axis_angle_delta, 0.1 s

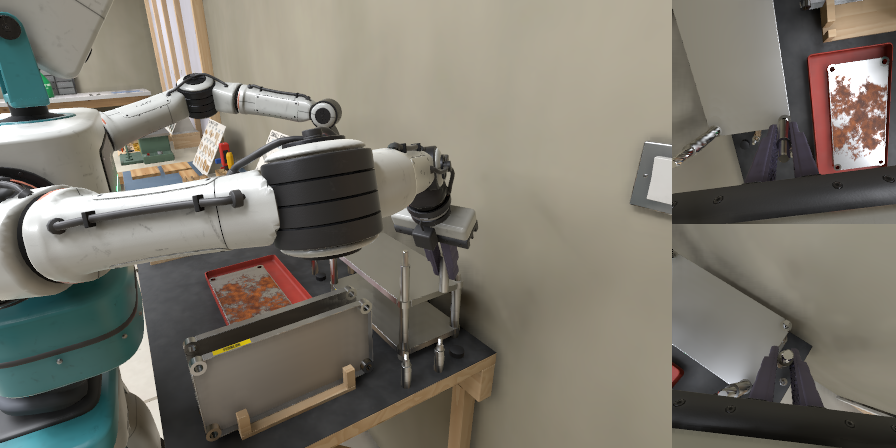R 659 -163 203, 44 23 -87, 45 -89 -1, 18. L 579 164 208, 0 0 -100, -100 -3 0, 18. Base. Camera 192 -678 582, 39 84 -38, 89 -44 -5

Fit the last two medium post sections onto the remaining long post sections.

right position: 4.3 2.1 1.0; rotation: -0.22 -0.87 -0.43 0.5; gripper: 0.0
left position: -0.1 0.1 -0.1; rotation: -0.70 0.01 0.72 0.2; gripper: 0.0
base: 0.0 0.0 0.0
